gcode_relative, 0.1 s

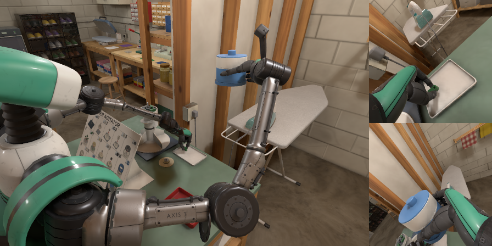R 625 -152 523, 8 93 -37, 100 -9 -1, 91, tips 15 -11 123, 20 95 126, 3 95 126, -13 93 122, -28 94 107. L 659 120 43, 0 0 -100, -99 15 0, 0, tips 15 -35 124, 16 -57 126, 7 -44 66, -10 -42 59, -22 -41 54. Base. Camera -12 -542 738, 61 61 -50, 71 -71 0

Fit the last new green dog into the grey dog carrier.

T1 G91 G1 X0.0 Y0.0 Z0.0 A0.0 B0.0 C0.0 S76.2
T2 G91 G1 X-1.9 Y5.5 Z15.3 A0.0 B0.0 C2.1 S0.0
T2 M100 (ring) 0.3 0.2 1.3
